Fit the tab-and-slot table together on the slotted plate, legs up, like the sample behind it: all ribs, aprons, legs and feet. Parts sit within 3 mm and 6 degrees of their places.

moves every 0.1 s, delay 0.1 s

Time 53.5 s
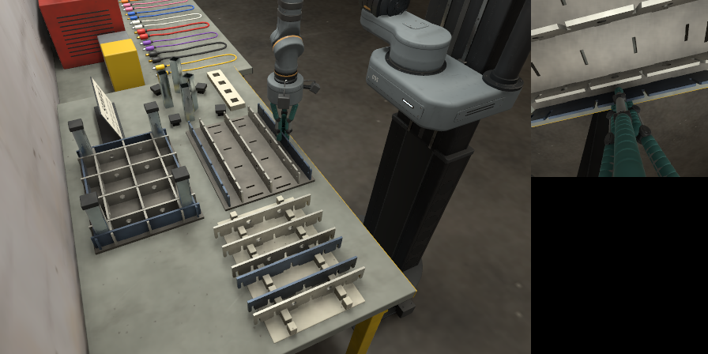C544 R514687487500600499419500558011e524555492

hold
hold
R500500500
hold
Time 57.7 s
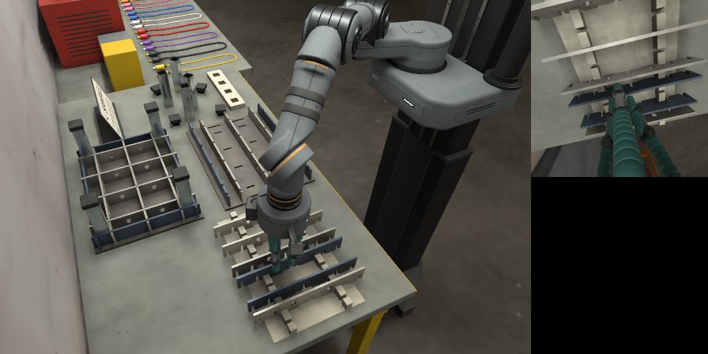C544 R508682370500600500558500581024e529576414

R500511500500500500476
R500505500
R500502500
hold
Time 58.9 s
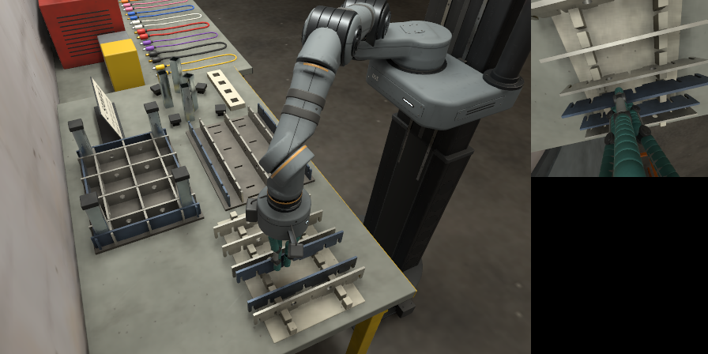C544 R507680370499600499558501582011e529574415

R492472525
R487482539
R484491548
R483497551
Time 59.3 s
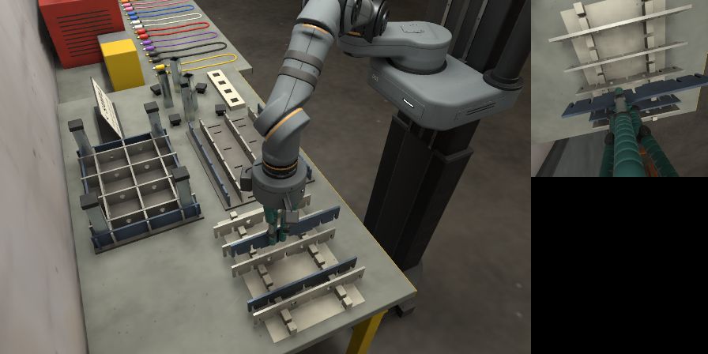C544 R504669380499600499558501582011e528564425

R483498551
R484498551
R484498551
R483499552
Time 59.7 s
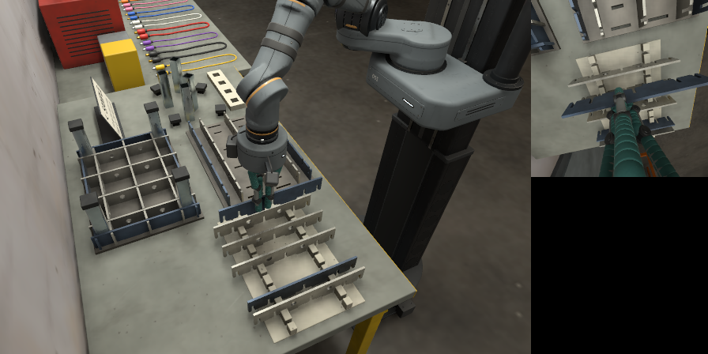C544 R496668402499600499558501582011e524558441

R483499552e491495535
R483499551
R484499551
R483499550
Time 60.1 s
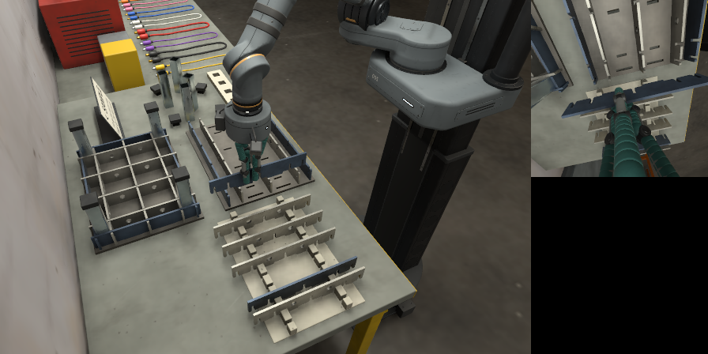C544 R489668426499600499558501582011e520554457

R483499550
R483498551
R484498551
R484499551
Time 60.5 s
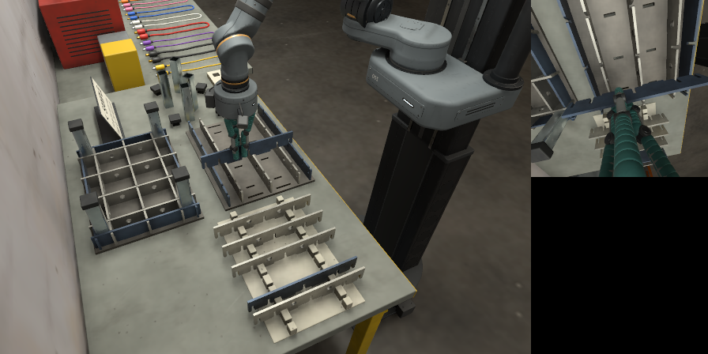C544 R481668448500600499558501582011e517552471

R483499551
R483499551
R483499551e495505533
R483499551
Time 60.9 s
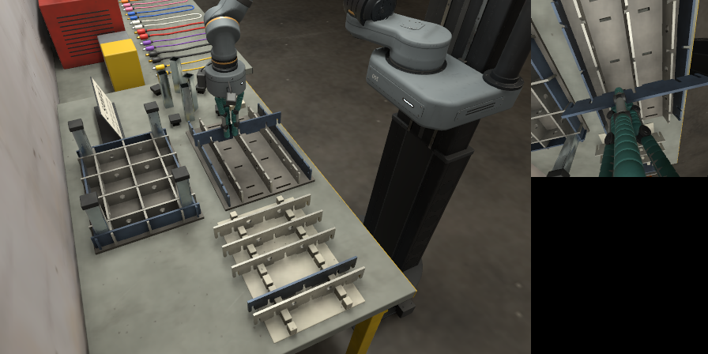C544 R474668471500600499558501582011e513552486

R484499551
R483499550
R483502549
R485508544
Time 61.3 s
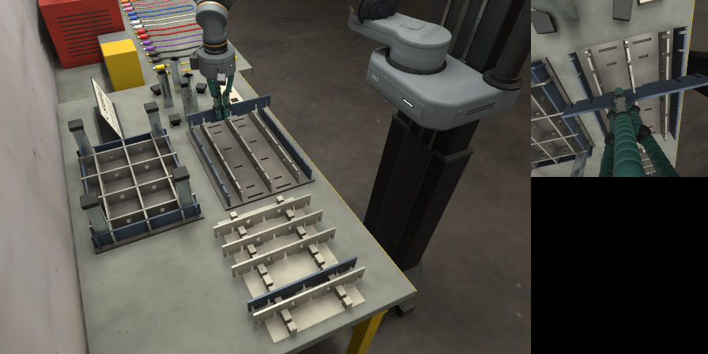C544 R466668494500600499558501582011e510555500

R488513536
R493515520
R498514507
R500508500
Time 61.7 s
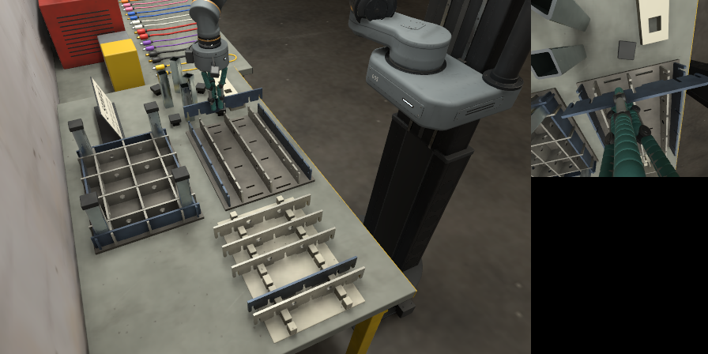C544 R461674509500600499558501581011e506561509

hold
hold
hold
R501501501500500499500
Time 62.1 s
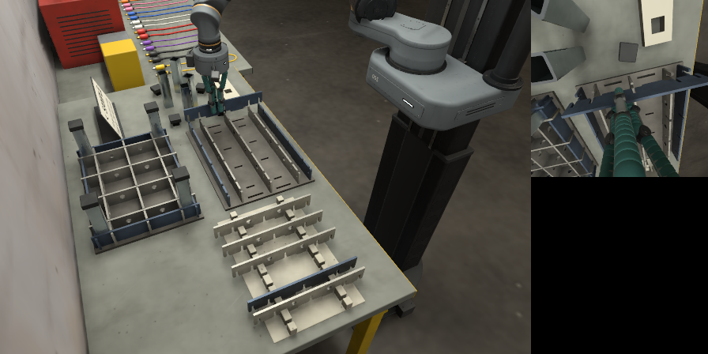C544 R461676509500600500558500581011e505563509

R501504501
R501507501
R500508500
R500509500
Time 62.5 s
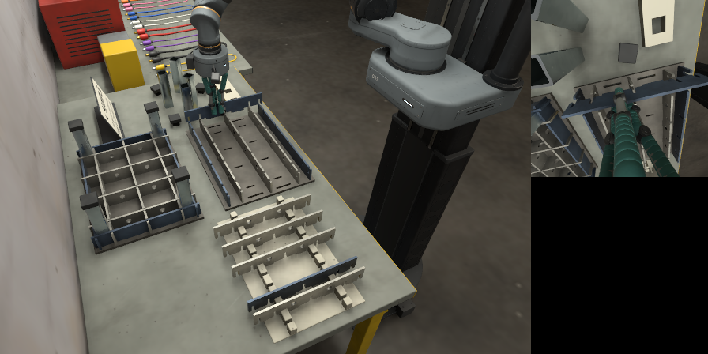C544 R461679510500600500558500581011e505564510

R501511500
R501511500501500500500
R500510500
R500508499
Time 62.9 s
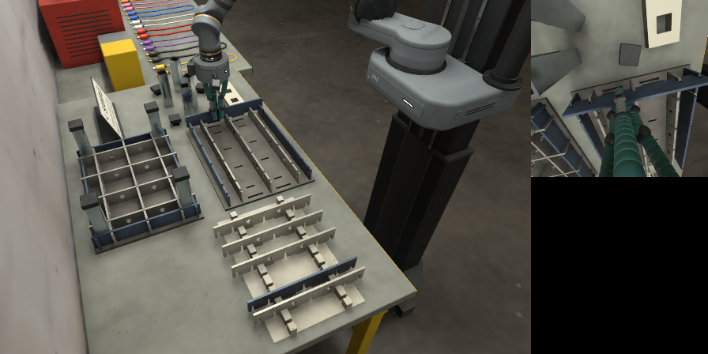C544 R461684510500600500558500581011e503568509

R501508500
R500507500
R500506500
hold
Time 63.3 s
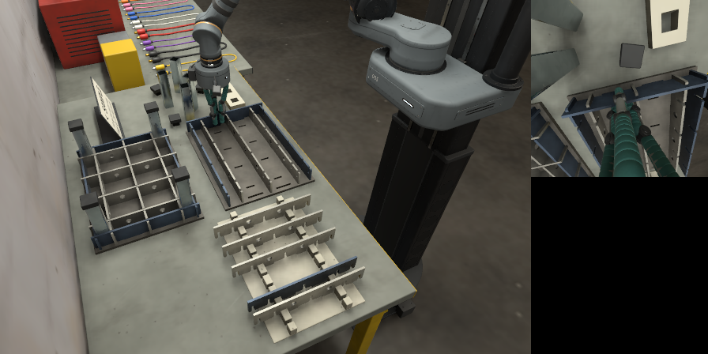C544 R461688510500600500558500581011e502571509

hold
R500501500500500500510
R500501500500500500508
hold
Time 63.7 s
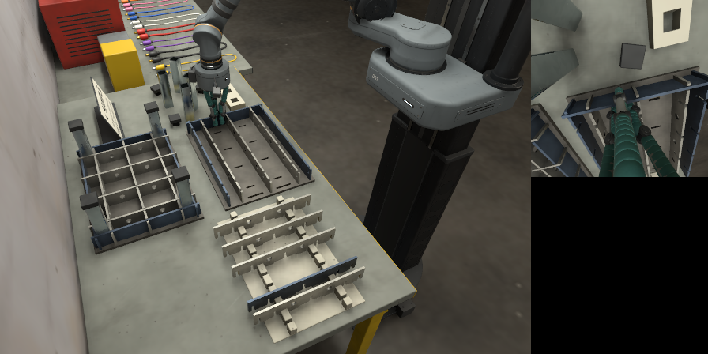C544 R461689510500600500558500581013e501572509

hold
hold
hold
R501489500
R501478500e510487502
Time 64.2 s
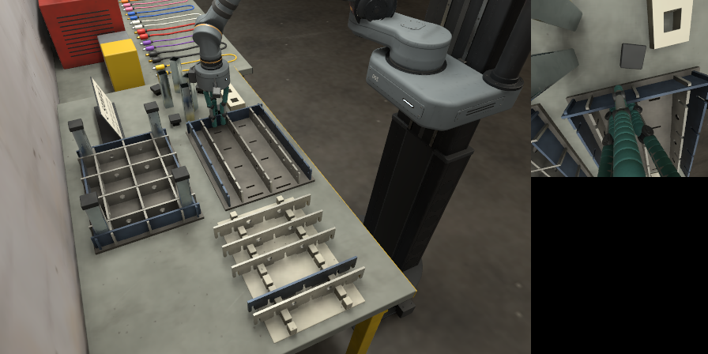C544 R461689510500600500558500581019e501572509

R500471500e512483502
R501470498e509480499
R505478484
R509488468500500499505
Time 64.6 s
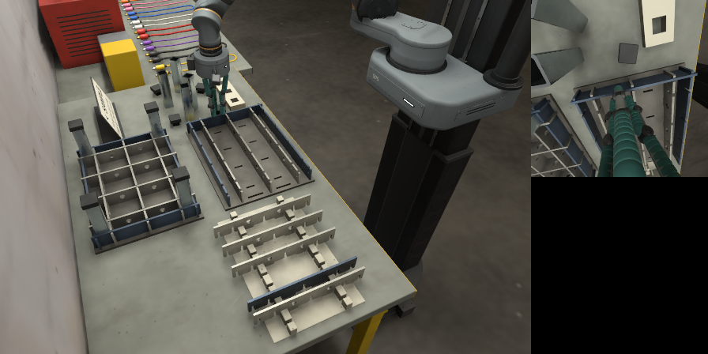C544 R462677509500600500558500581019e506564509

R512495457
R514498452
R515500451
R514500451
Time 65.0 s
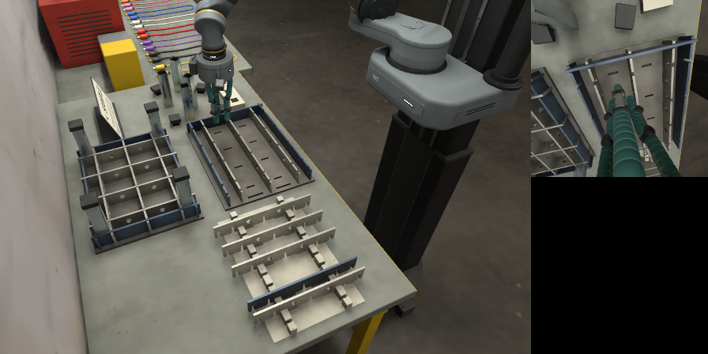C544 R467674492500600500558500581024e508559499

R514500451
R514500451
R515500451e508500470
R515500451
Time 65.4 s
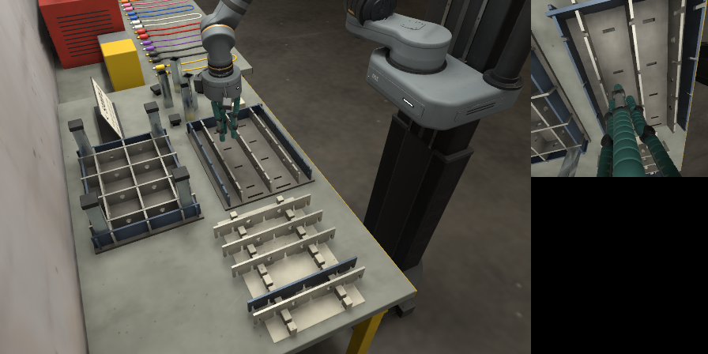C544 R473674470500600501558499581024e510557484

R515500451
R514500451
R514500451
R514500451
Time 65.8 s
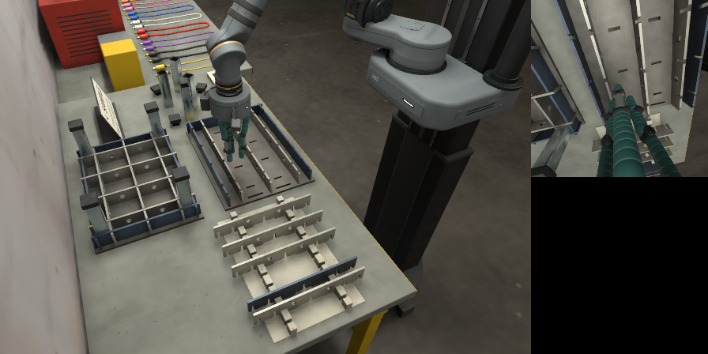C544 R479674448500600501558499581024e513557470

R515500451
R515500451
R514500451
R514501453e508509470
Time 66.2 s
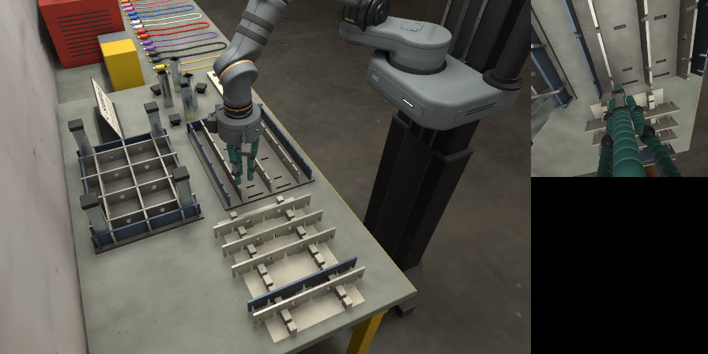C544 R486674426500600501558499581024e516559455

R513502457e509510475
R511503463
R507506475
R503508488
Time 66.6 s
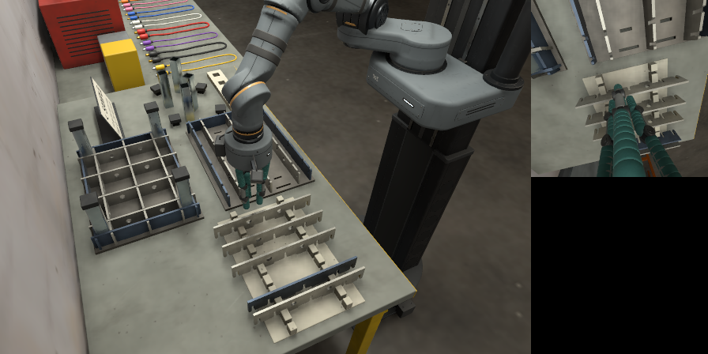C544 R491675407501600501558499581024e519563442

R500505496499500501500
hold
hold
hold
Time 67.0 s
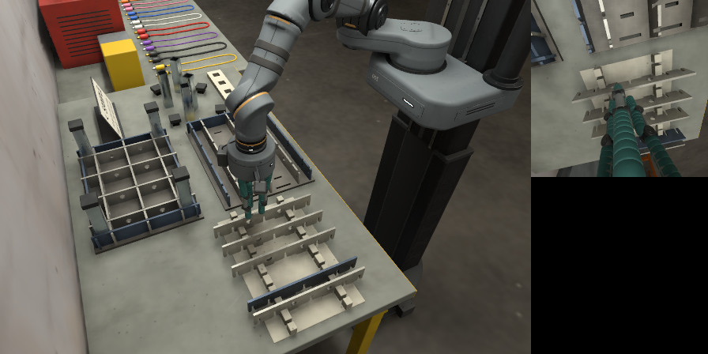C544 R492677404500600500558500581024e520565439

R500507500
R501515501
R501520501
R500520500
